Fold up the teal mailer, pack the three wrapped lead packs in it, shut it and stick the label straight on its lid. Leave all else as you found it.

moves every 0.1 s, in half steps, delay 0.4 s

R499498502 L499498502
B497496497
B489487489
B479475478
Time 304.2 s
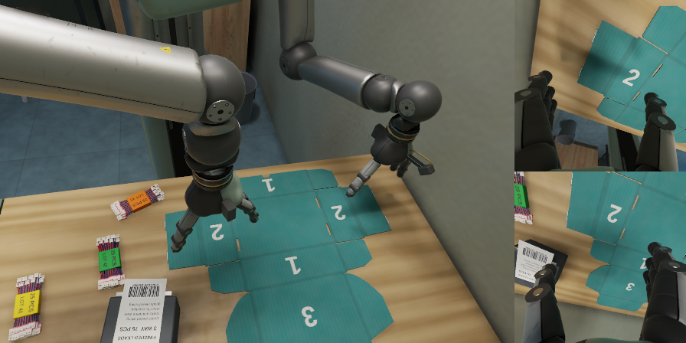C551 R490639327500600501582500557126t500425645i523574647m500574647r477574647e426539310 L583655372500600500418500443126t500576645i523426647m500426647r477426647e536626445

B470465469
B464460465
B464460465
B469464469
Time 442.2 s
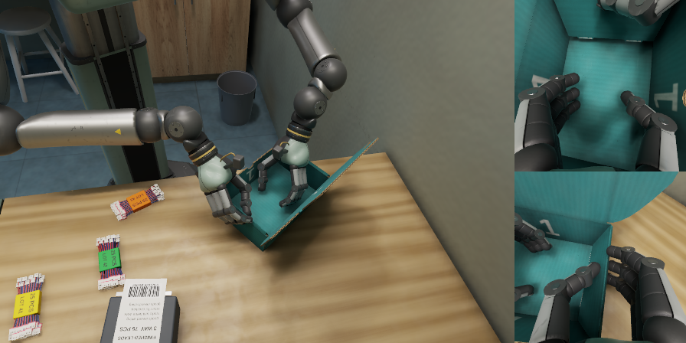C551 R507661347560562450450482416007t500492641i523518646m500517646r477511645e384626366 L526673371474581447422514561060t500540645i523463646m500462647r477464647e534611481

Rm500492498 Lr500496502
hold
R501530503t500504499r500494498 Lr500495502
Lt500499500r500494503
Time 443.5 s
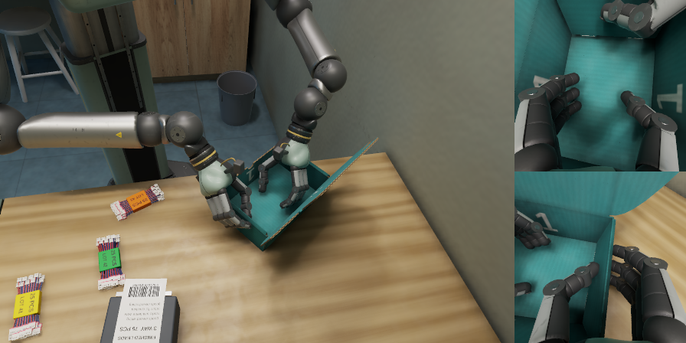C551 R507665347560563451450482415009t500491642i523523647m500517646r477512645e384627366 L526674370474581447422515561060t500540645i523463646m500462647r477465646e534611481

R497536501 Lr500489503
R497538501 L502524501r500488503
R497538501
Lr500488503
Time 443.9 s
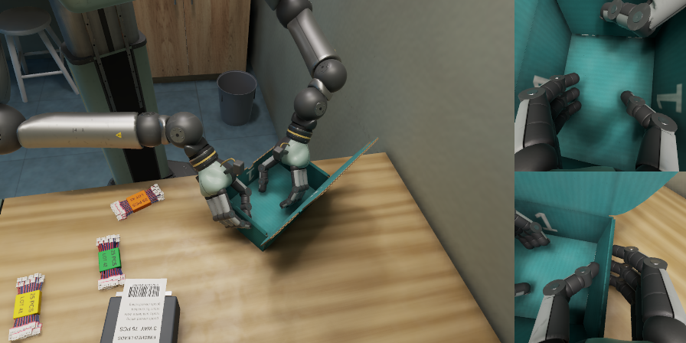C551 R507665347561562451450482416008t500491641i523523647m500517646r477511645e384627367 L526674371474581447422515561060t500540645i523463646m500462647r477464646e534611481

hold
Lr500487503
hold
Lr500486502
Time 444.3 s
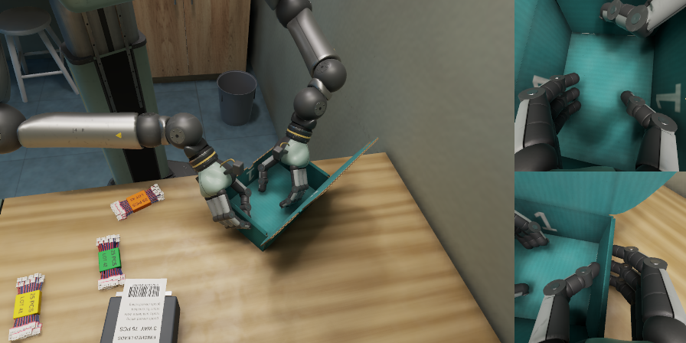C551 R507666347561562450449482416007t500492641i523522647m500517646r477511645e384627367 L526674371474581447422515561060t500540645i523463646m500462647r477464646e534611481

R497532501t500515492i500483495m500487496r500489496
R497520501t500505498i500494499m500496499r500496499 Lr500485502
R496506499t500499500i500500501m500501500r500501500
R498496499498498506500i500501500
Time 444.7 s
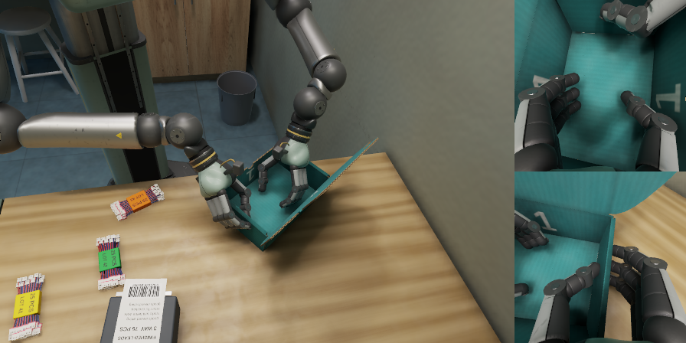C551 R507666347561562450449482416006t500493641i523522647m500517646r477511645e384627367 L526674371475581447422516561060t500540645i523463646m500462647r477464647e534611481

R498486499492498504500 Lr500484502
R499478497491498501500 Lr500483502
R497476497492500500500i500498499 Lr500482502
R497482497494500500500 Lr500481502
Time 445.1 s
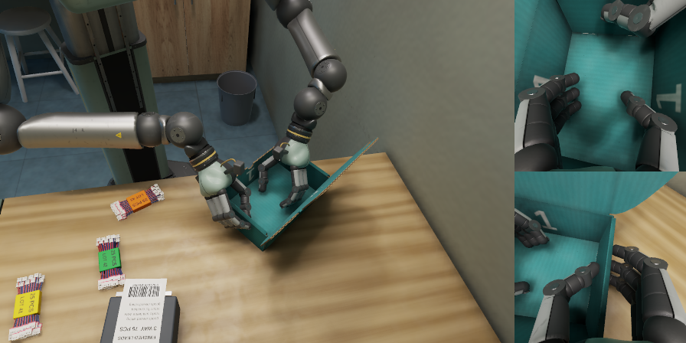C551 R506665347559564451451480415011t500490642i523525648m500519647r477513646e384627366 L526674370474581447422515561060t500540645i523463646m500462647r477465646e534611481

R499492497496500501500t500504498i500498500
Rt500505498i500498500 Lr500481502
Rt500506497i500497500m500498499 Lr500480501
Ri500497500m500497499
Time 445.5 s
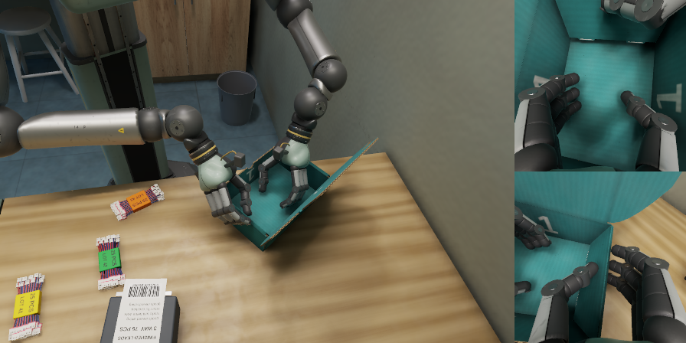C551 R506661347559561447451475416013t500488642i523524647m500519646r477512645e385624363 L526674370474581447422515561060t500540645i523463646m500462647r477464646e534611481

Rt500495502i500496499m500499500r500500501 Lr500479501
Rt500494503i500494499m500500501
Ri500494500 Lt500501500r500486501
Lt500500501m500501500r500491500
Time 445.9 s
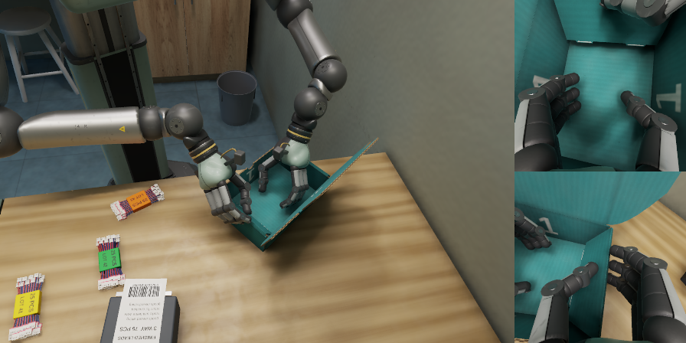C551 R506660347559560447451474417013t500488642i523521647m500520646r477512645e386624362 L526674370474581447422515561060t500540645i523463646m500462647r477464646e534611481

Ri500501500m500498499 Lt500496500i500502500m500503500r500506500
Rt500505498i500498498m500495498r500497499 Lt500491500i500505500m500505500r500513500
Rt500511496i500495498m500493498r500495498 Lt500489499m500505499r500516500
Rt500514494i500492497m500492497r500493497
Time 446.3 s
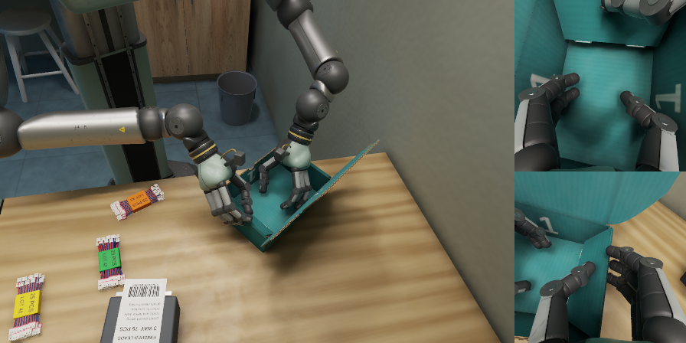C551 R506660347559560447451474417019t500483644i523517647m500520647r477513646e386624362 L526674370472581448422513561059t500539644i523463646m500462647r477443647e534611480

R500500500r500494498 Lt500493499
Rt500510496i500492498m500492498r500494498 Lt500499500i500499500m500499500r500515501
Rt500508497 Lt500503501i500498500m500498501r500514501
Rt500503499i500495499m500495499r500497499 Lt500504501i500497500m500497501r500513501
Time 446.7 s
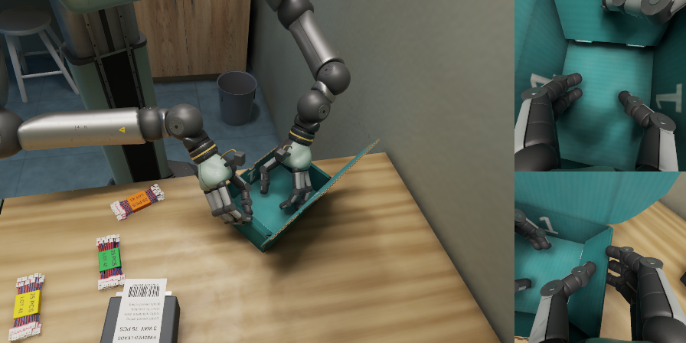C551 R506660347559560446451474417012t500488643i523515646m500518646r477510645e386624362 L526674370472580447422513561047t500532644i523467646m500467646r477445646e534611480

Rt500505498r500497499 Lt500505501m500497500
Rt500506497i500495498m500495498r500496499 Lt500506501i500498500r500512501
Rt500508497i500494498m500494498 Lm500498500r500511501
R499504502 Lt500506501i500498500
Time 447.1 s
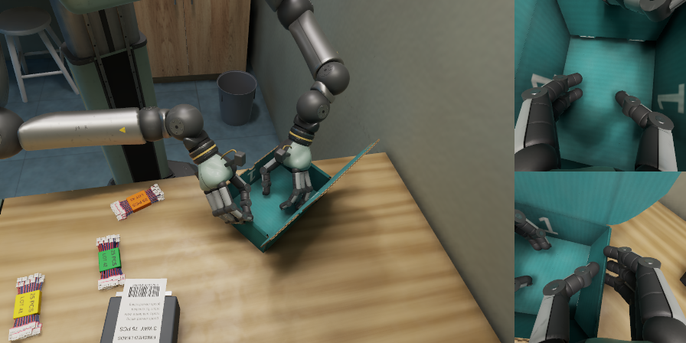C551 R506660347559560446451474417008t500490643i523513646m500516646r477508645e386624362 L527674369473580447422514561049t500532644i523465646m500465647r477445646e534611480

R499508502i500493498m500493498r500495498
R499512502
R499516504 Lt500506501m500499500
R499522504e500502500 Lr500510501
R499526504i500492497
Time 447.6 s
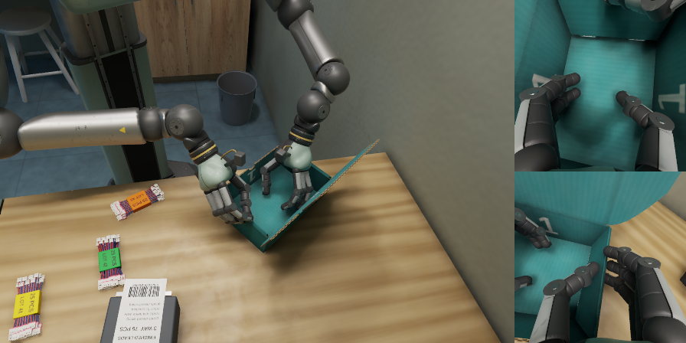C551 R506660347559560446451474417007t500490642i523513646m500516646r477508645e386624362 L527674369473580447422514561051t500532643i523463646m500463647r477445646e534611480

R499530504t500507497i500493498 Lt500507501
R499534504
R499540504
R499544504
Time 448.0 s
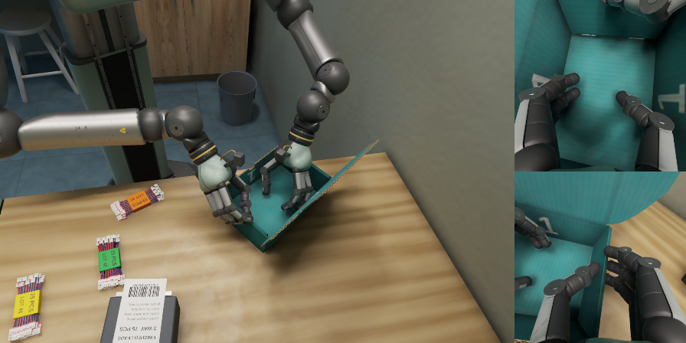C551 R506661347560559446450474417006t500491642i523515646m500516646r477508645e386624361 L527674369473580447422514561051t500532643i523463646m500463647r477445646e534611480

R499542504
hold
hold
hold
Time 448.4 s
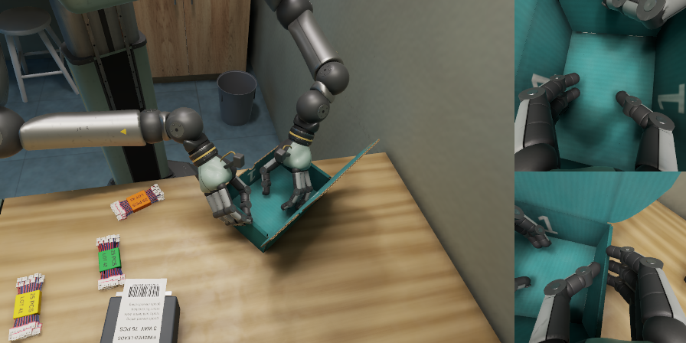C551 R506662347561558445450474417006t500492641i523517646m500517646r477509646e386624362 L526674370473580447422514561051t500532643i523463646m500463647r477445646e534611480

R497528503t500512494i500486496m500488496r500490496
R499516504t500519489i500481494m500483494r500486494
R499516504
R499516504t500519489r500486494
hold
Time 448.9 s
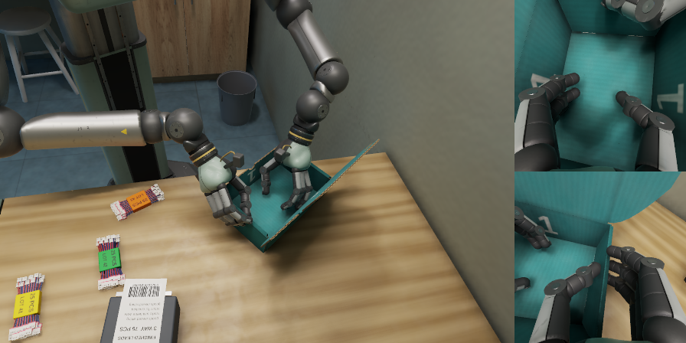C551 R506662347561557445450474418006t500493641i523518646m500517647r477510646e387624362 L526674370473580447422514561051t500532643i523463646m500463647r477445646e534611480

hold
hold
R499518504503488505500t500515492i500484495m500486495r500489495
R499522502503480505500t500512494i500486496m500488496r500491496
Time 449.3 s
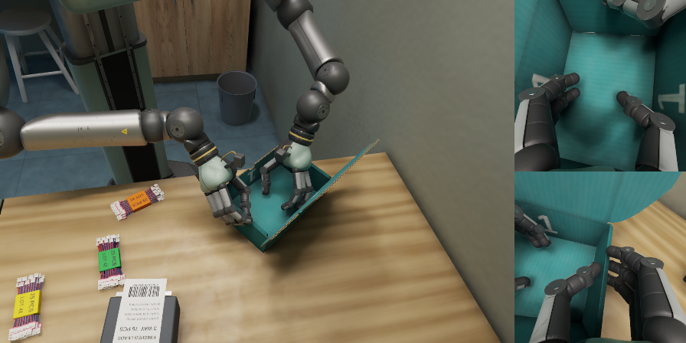C551 R506662347560559445450474417005t500493641i523517646m500516646r477509646e387624362 L527674370473580447422514561053t500533643i523463646m500463647r477446645e534611480

R499530502501484503500t500510495i500487496m500490496r500492497e475504505
R501536504t500508496i500487497m500491497r500494498
R501544504t500507497i500488497
R501550504t500506498m500492498
Rt500505498i500488498r500495498
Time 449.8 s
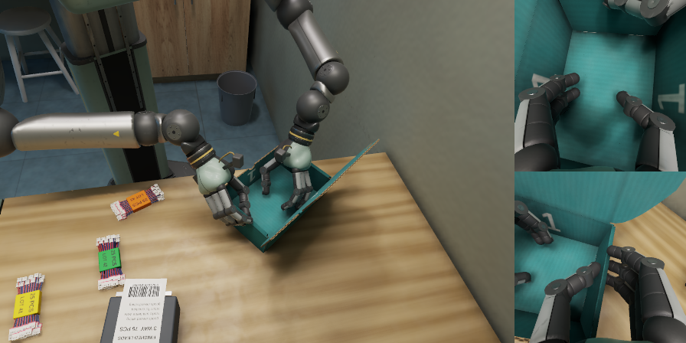C551 R506662347564558450456474414006t500493642i523519646m500516646r477508645e382624362 L526674370473580447422514561052t500533643i523463646m500463647r477446646e534611480

Ri500488498
R499550502t500504498i500488498
Rm500492498r500495499
Rt500504499
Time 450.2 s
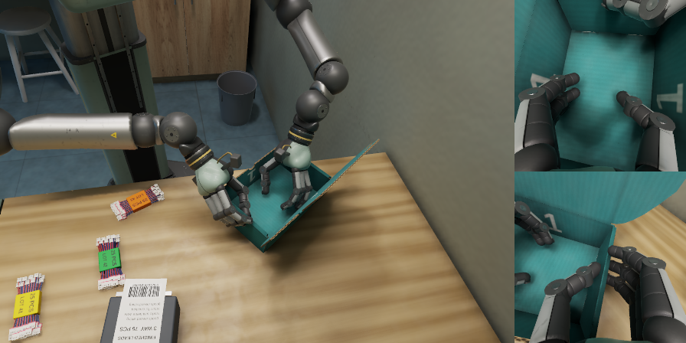C551 R506662347566556450456474414007t500493642i523520646m500518646r477509646e382624362 L526674370473580447422514561052t500533643i523463646m500463647r477446646e534611480

hold
R499546502t500503499i500491499m500494499r500496499
R499532502t500501500i500497500m500498500r500499500
R498514499507498511500t500500499i500500501m500500499r500500499
R498504499505500510500t500499500i500501500m500500499r500501500
R498494499501502509500m500500499
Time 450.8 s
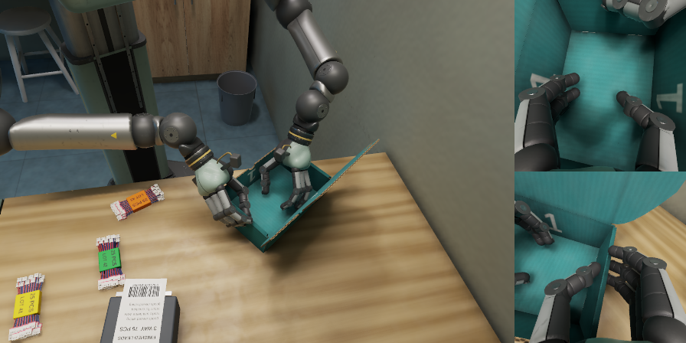C551 R506663347566556449457473414007t500493642i523520646m500518647r477509646e382624362 L526674370473580447422514561052t500533643i523463646m500463647r477446646e534611480

R498486499500502506500t500499500i500501500m500501500r500501500
R498482499499502504500i500501500
Rt500501498
R498494499i500499500
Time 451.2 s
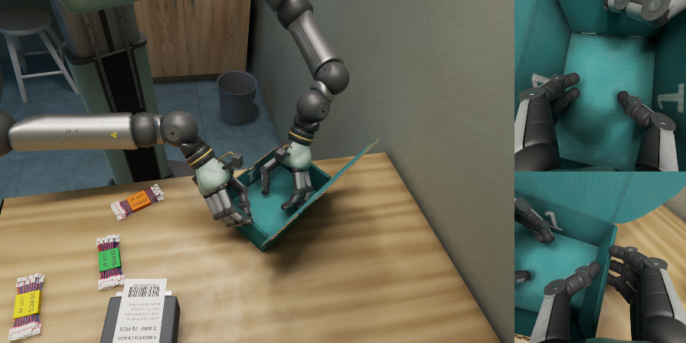C551 R506662347563559450458472414011t500491642i523522646m500519646r477511646e383624362 L527674370473580447422514561054t500534643i523463646m500463647r477447645e534611480

Rt500503498i500498500
Rt500496502i500500501r500501501
Rt500495503i500497501
Ri500494500
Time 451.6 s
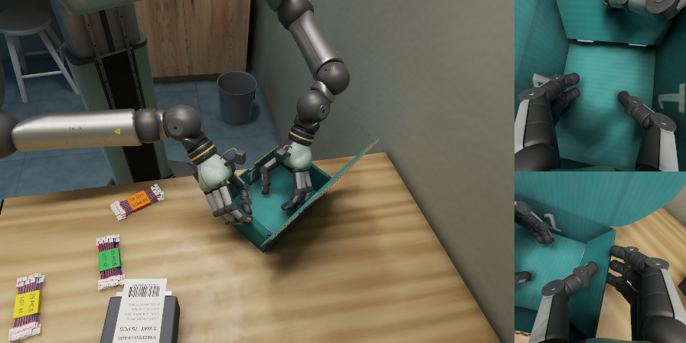C551 R506660347561560449458471414016t500487643i523522646m500521647r477512646e384624361 L527674370473580447422514561054t500535643i523463646m500463647r477448645e534611480

Ri500490500
Rt500501500i500499500r500498499
Rt500505498i500501499m500497499r500496498
Ri500502499
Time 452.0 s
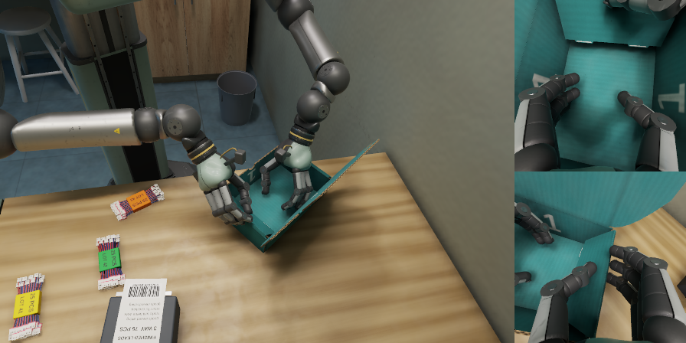C551 R506659347561560449457471414019t500485644i523521647m500521647r477513647e384624361 L527674370473580447422514561054t500535643i523463646m500463647r477447645e534611480

Rm500497499
Rt500505498i500499499m500496499r500497499
Rt500506498m500495499r500496499
Rt500507498i500498500
Rt500508497i500498500m500494499r500495499
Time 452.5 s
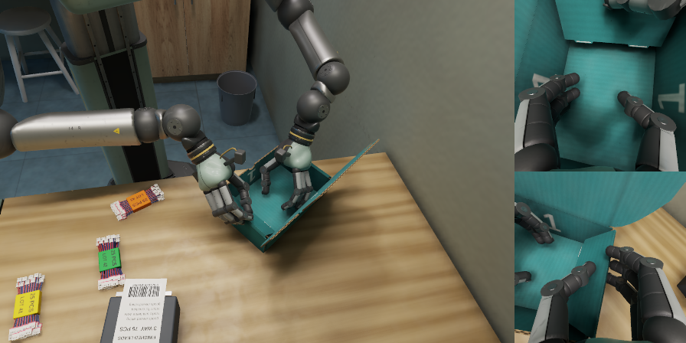C551 R506660347561561449458471414018t500485644i523517646m500521646r477511646e384624361 L527674370473580447422514561054t500535643i523463646m500463647r477447645e534611480

Rt500509496m500494498r500495498
Ri500498499r500494498
Rt500509497i500497499m500492498r500493498
hold
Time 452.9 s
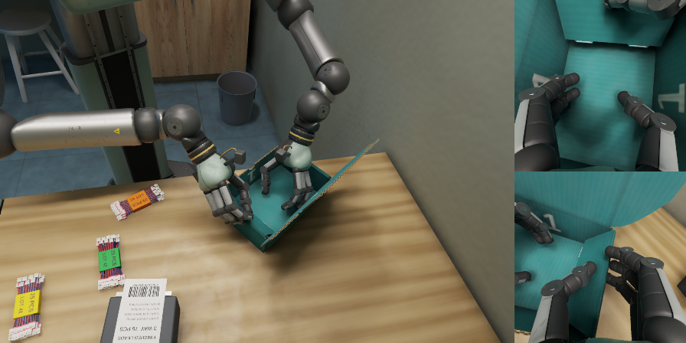C551 R506660347561560449458471414016t500486644i523515645m500520646r477511646e384624361 L527674370473580447422514561054t500535643i523463646m500463647r477447645e534611480

hold
Rt500508497r500493497
Ri500499500m500492498
hold
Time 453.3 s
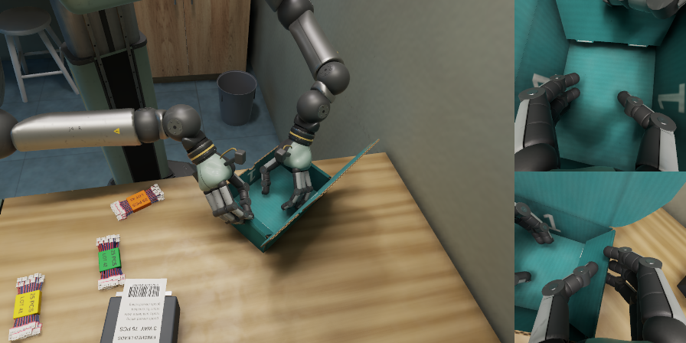C551 R506660347561560449458471414012t500488643i523513645m500519646r477509646e384624361 L527674370473580447422514561054t500535643i523463646m500463647r477447645e534611480

Ri500499500
hold
Rt500511495i500498499m500491497r500491497
R499504502500502500500t500512494i500497499m500490496
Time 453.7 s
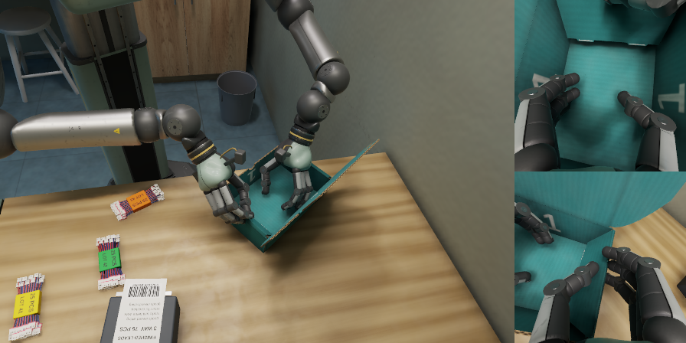C551 R506660347561560449458471414011t500489643i523511644m500518646r477509646e384624361 L527674370473580447422514561054t500535643i523463646m500463647r477447645e534611480

R499506502503504499500r500491496
R499506502503506499500t500512495m500490497r500490496
R499508502503506499500
Rt500510496i500499500
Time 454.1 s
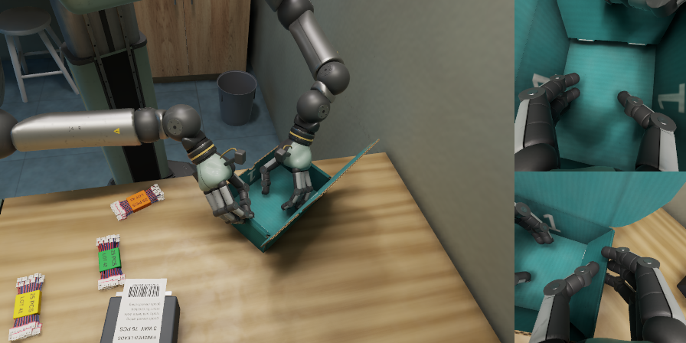C551 R506660347561560449457470415009t500490643i523510644m500517646r477508646e384623361 L527674370473580447422514561054t500535643i523463646m500463647r477447645e534611480

Rm500490497r500490496
Rt500510496i500499500r500489496
R497506501503500499500i500499500
R499510502503502497500e497502501
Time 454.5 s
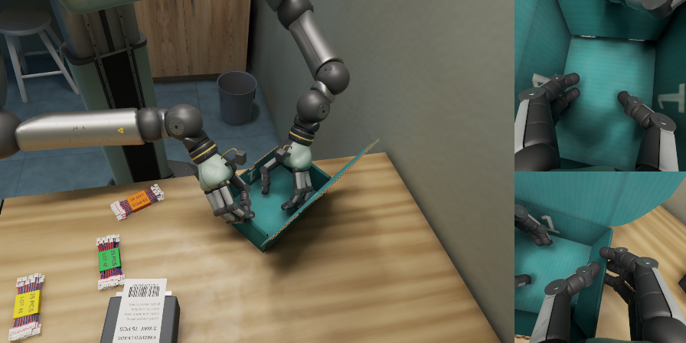C551 R506660347560560447454472416006t500492642i523508644m500516646r477508646e385624361 L527674370473580447422514561054t500534643i523463646m500463647r477447646e534611480

R499512502506506495500e499502504
R499516502506506495500i500499500m500489497r500487495
R499520502506506495500
R499524502505504497500
R499530502504502499500t500512494m500491497r500489496
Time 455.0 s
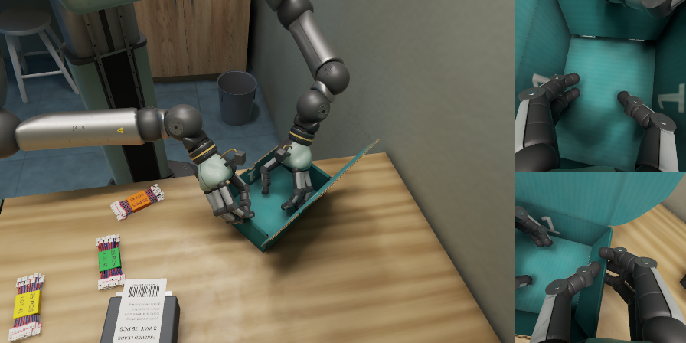C551 R506660347560560447452474416006t500492643i523507644m500516646r477508646e385624361 L527674370473580447422514561054t500534643i523463646m500463647r477447646e534611480

R497534501504502501500
R497538501504502501500
R497544501504502501500
R496546501
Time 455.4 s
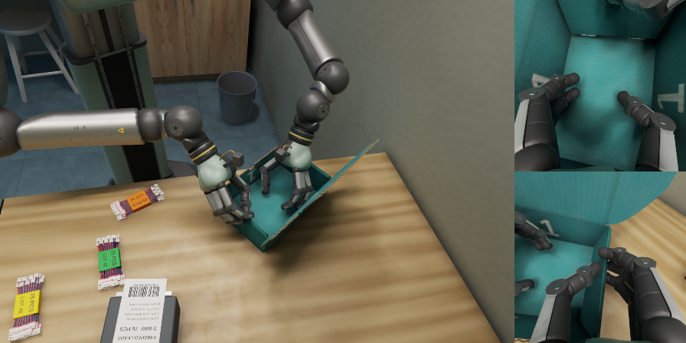C551 R506661347561559447449478417005t500493642i523506643m500516646r477509647e385624363 L527674370473580447422514561054t500534643i523463646m500463647r477447646e534611480

R496546501
hold
hold
R493524502
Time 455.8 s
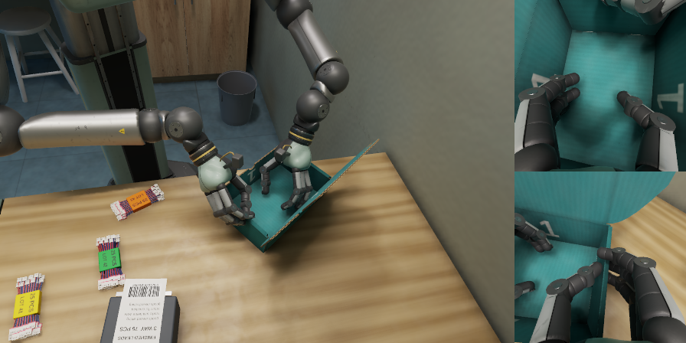C551 R507662347561558446447480418004t500496641i523504642m500518646r477512647e385625364 L526674370473580447422514561053t500534643i523463646m500463647r477446646e534611480

R492514500 L492518504
R474512490505506504500 L477518493503504503500
R453512481504510501500e469496491 L458518479503510503500
R439512473502512501500e460492486 L446518471503512503500
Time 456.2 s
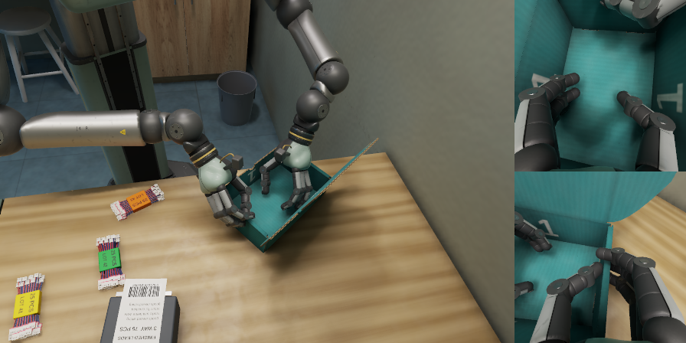C551 R507662347561558446447480418005t500496641i523504642m500518646r477512648e385625364 L526674370473580447422514561053t500534643i523463646m500463647r477446646e534611480

R436512470502512501500e459492490 L442518465503512503500
R438512470502512501500e461492492 L444518466503512503500t500503501r500508501
R440512471502512501500e463492493 L445518466503512503500
R442512472502512501500e464494493 L447518469503512503500r500508501
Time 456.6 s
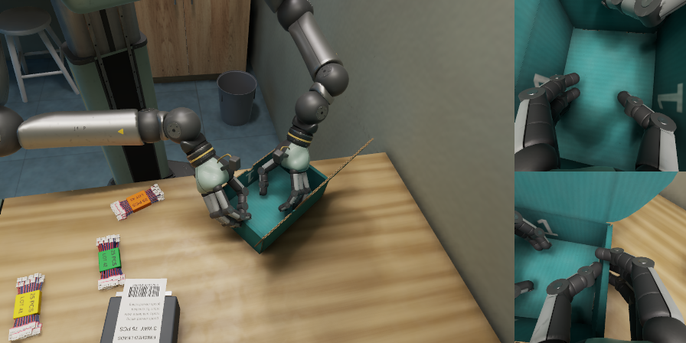C551 R503662346559560445445480419005t500495641i523503642m500518646r477512648e383625363 L524674368471580448424514563054t500535643i523463646m500463647r477448645e534612478

R445512475501512503500e468494494 L449518470503512503500
R461512484e480496498 L465518483
R480512492e489500501
Re495502503
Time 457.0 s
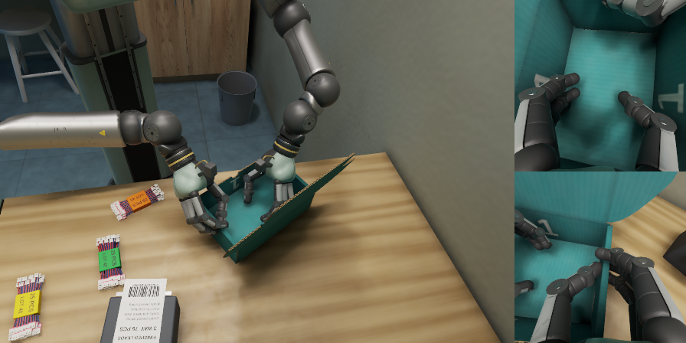C551 R490662339554559440438480424005t500495642i523502642m500518646r477511648e373622360 L513674359467581451430514570055t500535643i523463646m500463647r477448645e530613466

L492518504
Rt500510495i500505502m500491497r500488495
R490508497t500509496i500506503
R490504497t500506497i500505502m500494498r500491497
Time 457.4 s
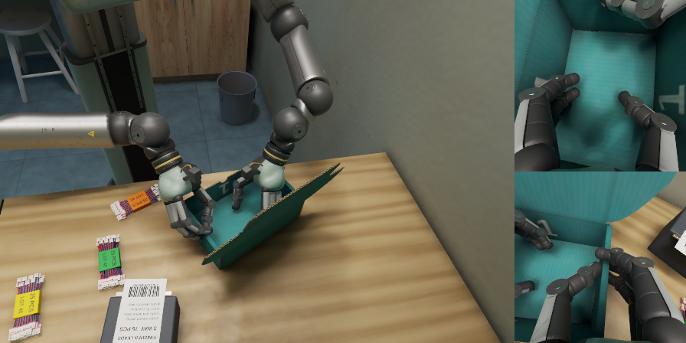C551 R485662337552559438435480426005t500494642i523502642m500517646r477511648e371622359 L508674356465580452433514573055t500536644i523463646m500463647r477449645e529613463

R490500497502502501500t500502499i500501501m500498500r500497499
R490496497t500500499i500500499m500501500r500501500
R492488498t500500499i500501500
R494478498t500502499i500501500 L494518505t500501501m500501500
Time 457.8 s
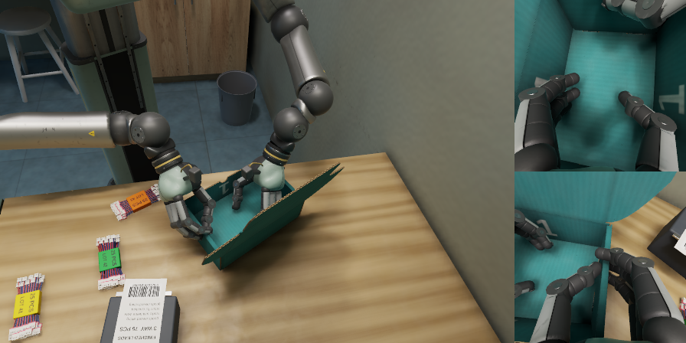C551 R485662337551560438435480426005t500494642i523503642m500517646r477511648e371622359 L508674356465580452433514573055t500536644i523463646m500463647r477450645e529613463

R494472500t500502499i500501500
R494472500t500501499i500503501m500502500r500502500 L494514505
R494468505t500498499i500505501m500505500r500505500 L496496505
R492464512503500499500t500501499i500502500m500501500r500502500e503488484 L501470509t500502501
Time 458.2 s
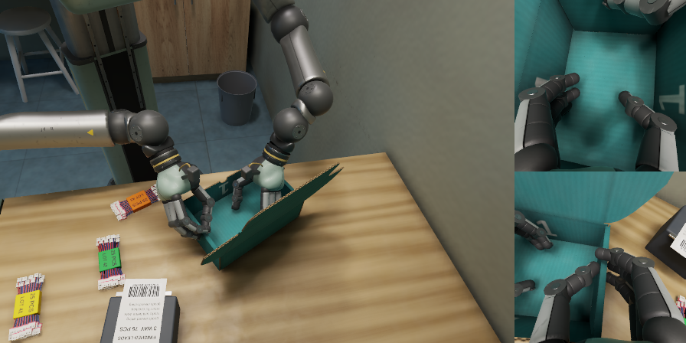C551 R484660337551560438435480427010t500490643i523503641m500518646r477512648e371621358 L508674356465580452433514573056t500536644i523463646m500463647r477450645e529613463

R481466519509492490500t500493501i500508502m500504500r500506499e450490499 L513442519t500503501i500499500m500499500r500510501
R470468524512484483500t500494502i500507503m500501500r500502499e394490520 L524426532r500508500
R462468528515480478500t500490503i500511504m500504500r500505499e375480526 L527428540t500502500r500506500e539464529
R461468530517478478500t500494502i500507503m500501500r500501500e386462511 L527436540m500499500e545456531
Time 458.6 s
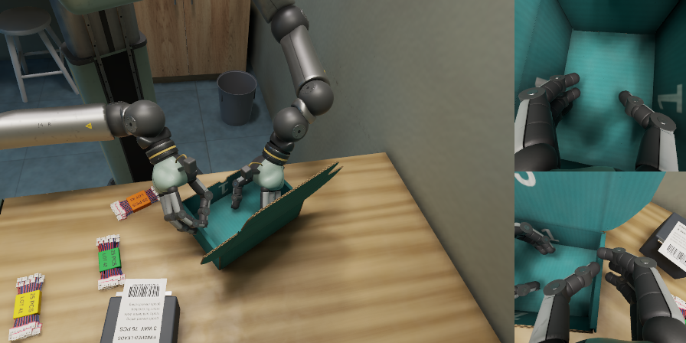C551 R482653338551561439435481427013t500490642i523506642m500521647r477515648e372619355 L508672356464581453433512573056t500537645i523463646m500463647r477454646e530612463

R467484525501470498500t500492501i500508502m500504500r500504500 L527444540e544452533
R476498516478462525500t500491501i500509501m500507500r500506500 L527446540500502500500e546446535
R484502510466458536500t500489500i500511500m500510500r500510499 L520460544498518487500e542444532
R484504512465456537500t500488500i500512500m500511500r500511500 L510478549494536471500e532454526
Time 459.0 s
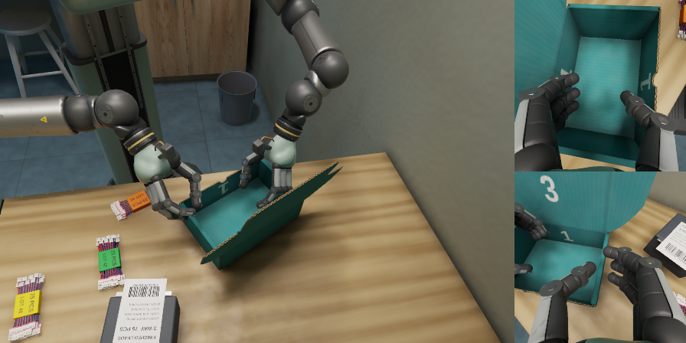C551 R476646344567558454444498417023t500482644i523516646m500524647r477519647e348614359 L513657364464581453433512573059t500539645i523462646m500463647r477461646e538605470

R482502511465456537500t500488500i500512500m500511500r500512500 L503486551492546464500e528452523
R481502509467456538500t500488500i500512500m500511500r500512500 L501490552493548462500e523456520
R482502511467452538500t500491500m500507500r500508500 L502490553495550463500e522456517
R484504512468452536500m500503500 L502492553497552463500e521452513
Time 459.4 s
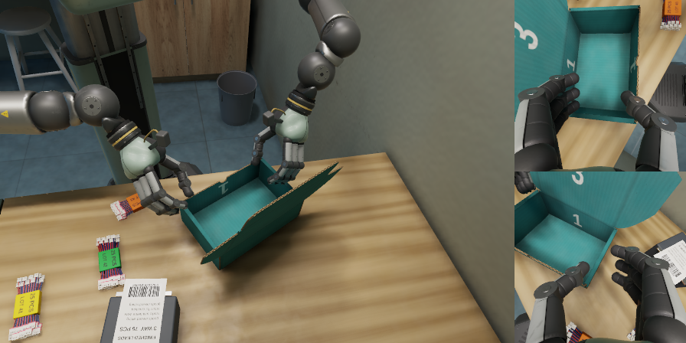C551 R472647347565565461475470408043t500472645i523527647m500533647r477527647e345607352 L518649373467584456445521581060t500540645i523462646m500462647r477462646e547594477

R484506510470450537500 L503490551498552466500e522444509
R482506509470450535500m500498500 L501488552500552466500e519450508
R482506509473450534500 L501488551502552467500e515452505
R482506511475448534500m500497500 L501490551503552470500e516444503
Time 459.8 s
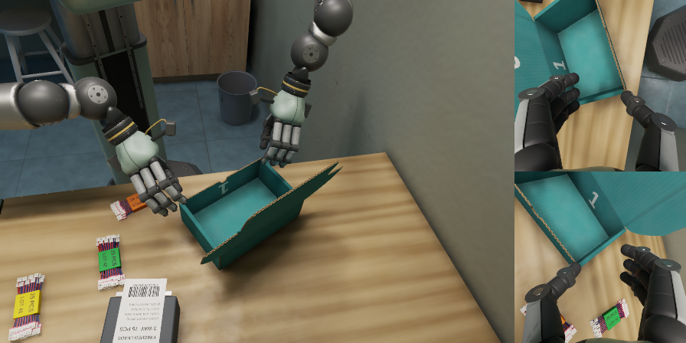C551 R468647349559573465517446418063t500461645i523538647m500542647r477538647e349603347 L519647384476590463486535593060t500540645i523462646m500462647r477462646e552584482

R484504512475446534500e550476467 L503490551505554470500e514444502
R484504512475444534500e549456456 L502490553506554473500e511446499
R482504509475444532500e544440453 L502490547508550475500e509450499
R482504509478444531500e541434454 L502492542506544479500e506458495
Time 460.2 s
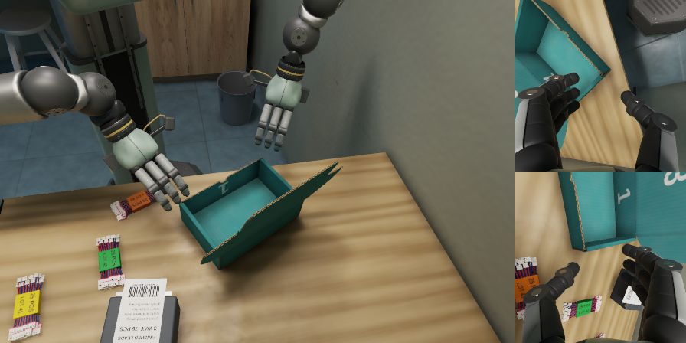C551 R465648350553579469554440441063t500460645i523539647m500541647r477538647e356602343 L520645394485594469526534590060t500540645i523462646m500462647r477462646e555575484

R482504509480444530500e537434461 L499494531505534485500e504466495
R482502509480442530500e538432466 L499494523504524489500e502472492
R482504511483442528500e534434471 L500496513504514493500e502482492
R484504512485442527500e535434475 L498498506
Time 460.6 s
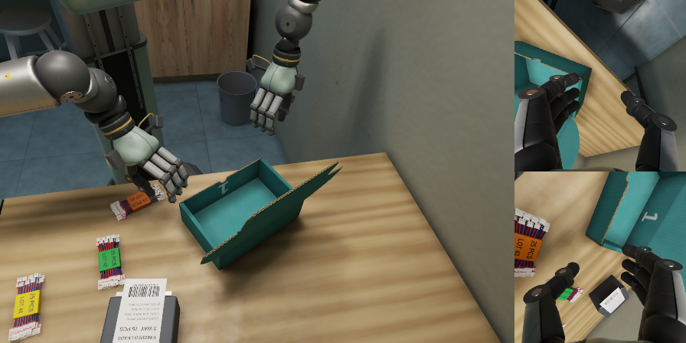C551 R460650353543586474587453487062t500460645i523539647m500539647r477539647e367589332 L521643406495597478568520571060t500540645i523462646m500462647r477462646e558561485

R484504510485440527500e534440479 L497500501500500500500
R482502509486438525500e529444486
R482502511489438524500e522456490
R482502511490438524500e523468494
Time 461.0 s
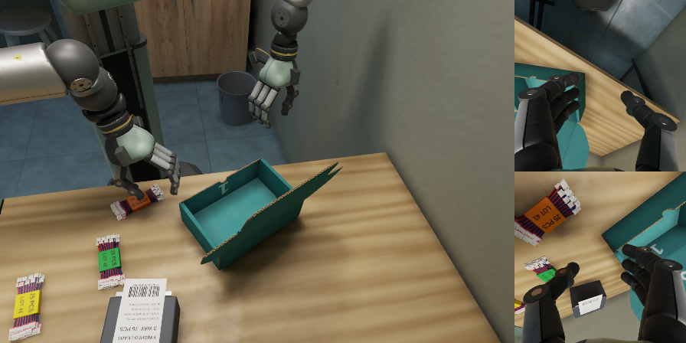C551 R457651355536591478592470527061t500460645i523539647m500539647r477539647e373578327 L521642409498598481577514563060t500540645i523462646m500462647r477462646e558557484

R482504511490436524500e525466493
R482504509493438523500e522474496
R482504509494436521500e514482496
R482504509496434520500e515480498
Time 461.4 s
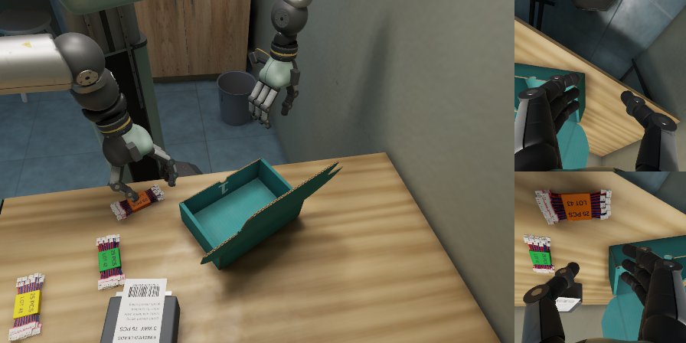C551 R452652357525596485568493573061t500460645i523539647m500539647r477539647e380565323 L521642409498598481577514563060t500540645i523462646m500462647r477462646e558557484

R482504509497436518500e520470498
R482504509499436518500e521472498
R482504509499434516500e516484501
R482504509502434515500
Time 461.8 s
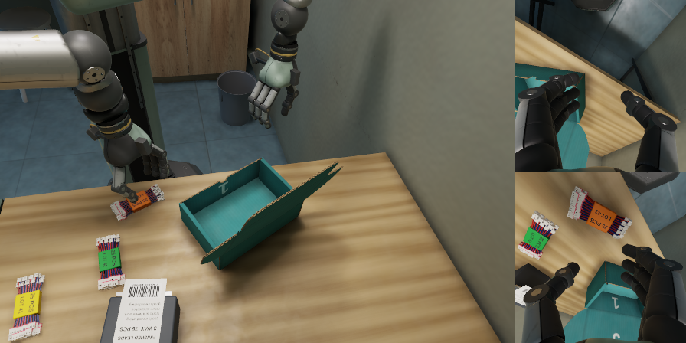C551 R448653359516598491527505596061t500460645i523539647m500539647r477539647e384560322 L521642409498598481576514563060t500540645i523462646m500462647r477462646e558557484

R482504509502438513500 L497498501
R485502508503448511500
R487502507503458509500
R490502505502470507500
